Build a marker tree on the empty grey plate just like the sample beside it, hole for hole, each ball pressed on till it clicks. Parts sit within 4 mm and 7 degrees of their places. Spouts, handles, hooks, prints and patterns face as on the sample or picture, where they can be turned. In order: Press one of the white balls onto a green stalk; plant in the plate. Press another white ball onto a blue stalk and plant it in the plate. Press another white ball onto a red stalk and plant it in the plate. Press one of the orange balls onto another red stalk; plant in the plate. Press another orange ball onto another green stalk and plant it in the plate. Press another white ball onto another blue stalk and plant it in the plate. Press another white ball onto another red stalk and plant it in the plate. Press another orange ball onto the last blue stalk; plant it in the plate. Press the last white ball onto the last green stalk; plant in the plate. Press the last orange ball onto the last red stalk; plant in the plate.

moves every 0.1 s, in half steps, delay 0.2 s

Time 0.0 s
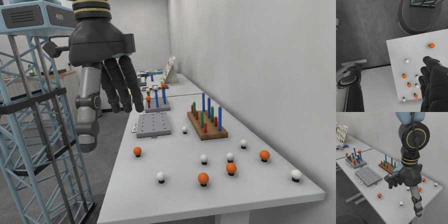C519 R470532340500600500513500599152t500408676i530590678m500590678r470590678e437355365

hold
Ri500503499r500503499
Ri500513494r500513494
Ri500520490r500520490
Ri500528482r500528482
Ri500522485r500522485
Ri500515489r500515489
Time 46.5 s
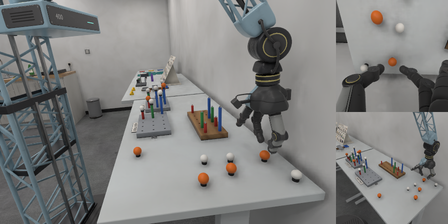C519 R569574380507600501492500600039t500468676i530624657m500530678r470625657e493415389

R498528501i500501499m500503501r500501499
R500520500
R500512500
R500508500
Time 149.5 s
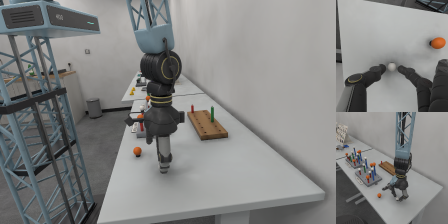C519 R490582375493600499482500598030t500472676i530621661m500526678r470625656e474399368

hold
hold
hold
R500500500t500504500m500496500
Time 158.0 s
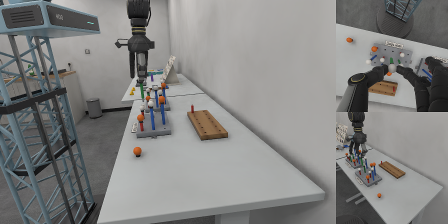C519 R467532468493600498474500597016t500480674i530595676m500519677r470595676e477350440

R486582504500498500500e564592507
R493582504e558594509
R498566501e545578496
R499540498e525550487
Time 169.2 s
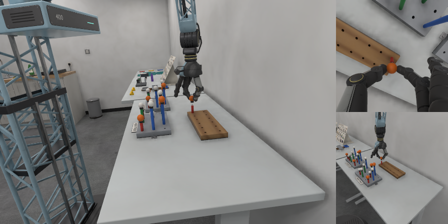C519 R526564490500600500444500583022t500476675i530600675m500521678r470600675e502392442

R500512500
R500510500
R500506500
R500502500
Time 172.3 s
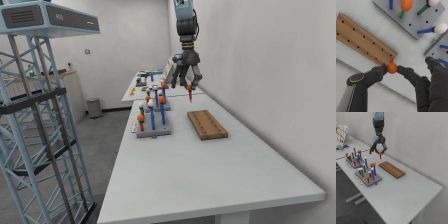C519 R523547491501600500435500576019t500478674i530595676m500521677r470595676e496378438

R410446504501476502500e460438496
R401462502500474500500e464446512
R395474504500474500500
R391484505499474502500
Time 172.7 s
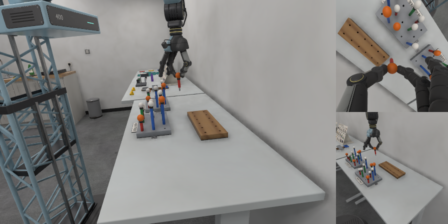C519 R508532491500600500424500564019t500478674i530595676m500521677r470595676e487363436

R393492502499474502500
R395504504501474502500e486482547
R399518503501476502500e502502545
R412536503499478502500e525532532
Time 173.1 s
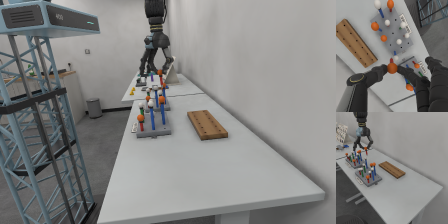C519 R486528492501600500412501548019t500478674i530595676m500521677r470595676e480353444

R428552501498478501500e545558519
R446568500501480502500e552574529
R459578501501480502500e554584539
R473586501500480500500e559600527
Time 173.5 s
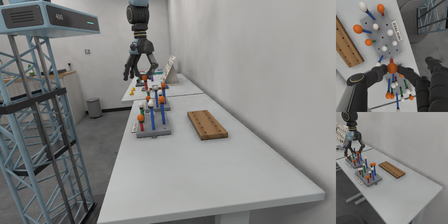C519 R467535493501600500405501532019t500478674i530595676m500521677r470595676e484359451

R486590502500482500500
R496580499500486500500
R498562499500490500500
R498538501500494500500
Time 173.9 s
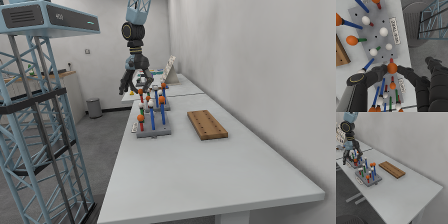C519 R461553493500600500402500519019t500478674i530595676m500521677r470595676e497379457

hold
hold
hold
hold
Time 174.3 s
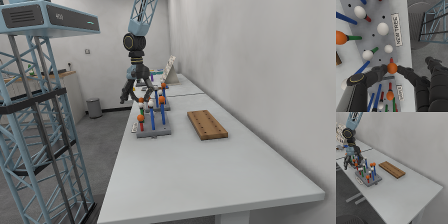C519 R461562493500600500401500513019t500478674i530595676m500521677r470595676e501390457

hold
R502502499501500502500
R502506501501500504500
R505510503502500506500
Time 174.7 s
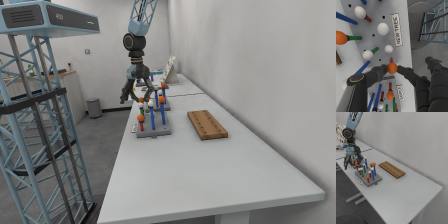C519 R461562493499600500401499513019t500478674i530595676m500521677r470595676e501390457

R502510501
R500510500
R500510500
R500510500
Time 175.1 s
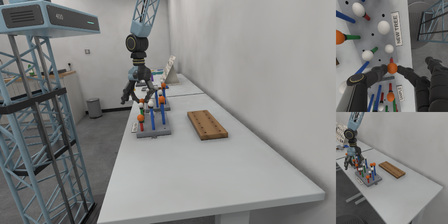C519 R461564493497600501401496513019t500478674i530595676m500521677r470595676e501390458

R500510500
R500510500
R499508498
R499508498
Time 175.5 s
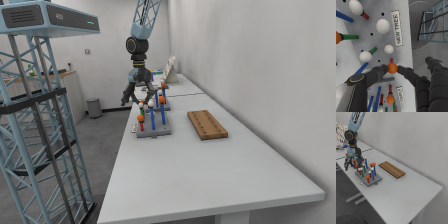C519 R461566493496600501401496513019t500478674i530595676m500521677r470595676e502393457

R500510500
R500510500
R502510499
R502508499
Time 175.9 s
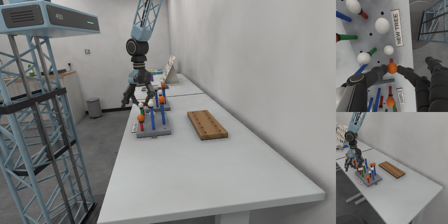C519 R461568493496600501401496513019t500478674i530595676m500521677r470595676e503396457

hold
hold
R502504499t500522491m500466484
R502502499t500502499m500496499
R502500499t500499500m500500501
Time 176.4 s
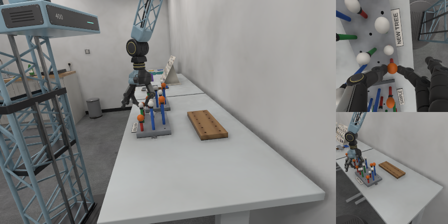C519 R461568493497600501401496513019t500478674i530595676m500521677r470595676e503397457

Rm500499500
Rt500499500m500499500
R499500498m500499499
R499496498t500496500m500503499
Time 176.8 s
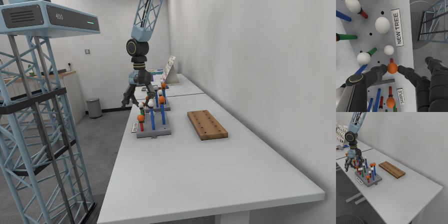C519 R461568493496600501401496513024t500476675i530595676m500524678r470595676e503396457

R500488500t500491500i500514492m500507499r500514492
R500474500t500490501i500519489m500508500r500517491
R501458502t500494501i500524485m500505501r500520487
R507440511t500498501i500518488r500516489
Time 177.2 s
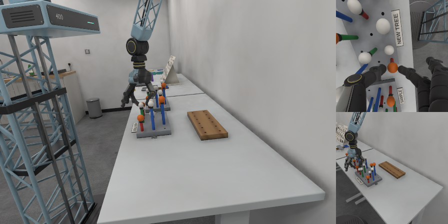C519 R462566493497600501401497513033t500471675i530601673m500527677r470600673e503395457

R514426521i500511491r500513490
R521418530499500498500i500506495
R524416533i500503497r500505496e431392550
R526420534499500498500i500505496r500503498e431402537
